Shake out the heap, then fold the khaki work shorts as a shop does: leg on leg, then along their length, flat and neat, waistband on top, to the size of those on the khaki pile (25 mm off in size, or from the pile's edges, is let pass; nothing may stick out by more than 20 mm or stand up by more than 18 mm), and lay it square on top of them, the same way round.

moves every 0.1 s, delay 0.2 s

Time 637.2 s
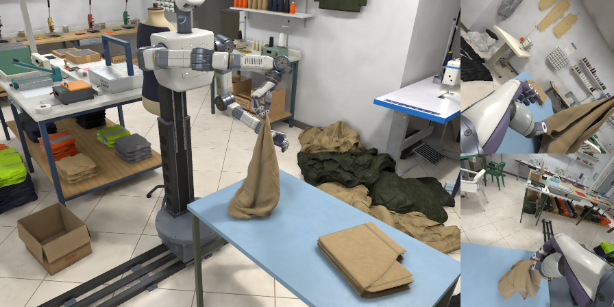C527 R535639608511595471407500464000t516540626i523553627m504548625r487547622l472549610e472588638 L556697662474500403403500526050t515486624i521420626m504421625r488420622l472419609e492682775

hold
hold
hold
hold
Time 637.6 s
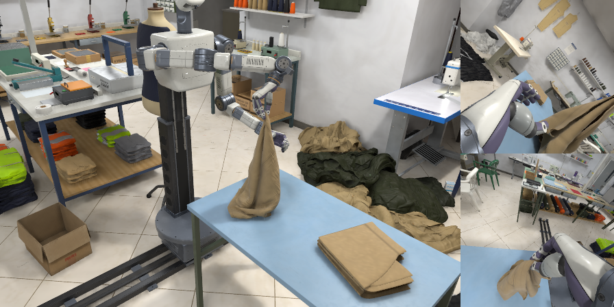C527 R535639608510595470405500469000t516540626i523553627m504548625r487547622l472549610e474589640 L556697662474500403403500526050t515486624i521420626m504421625r488420622l472419609e492682775

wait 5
L500502497500501499500t500495500i500504500m500504500r500504500l500502500
L501505494500502498500t500493500i500510500m500505500r500505500l500509500
L502508489499504497500i500505500m500505500r500506500l500509500
L502510485499505495500t500495500i500506500m500505500r500506500l500504500
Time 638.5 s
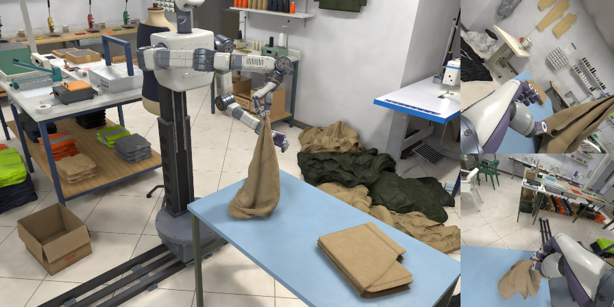C527 R535639608510595470405500468000t516540626i523553627m504548625r487547622l472549610e474589640 L556697662474501403403500526049t515485624i521421626m504422625r488421622l472419609e492682774

L502512480500507494500t500496500m500505500r500505500l500502500
L501514477500508492500t501493499i500506499m500502500
L500515475500509492500t500498500i500501500m500502500
L498514475500510491500t501492498i500505499m500503499
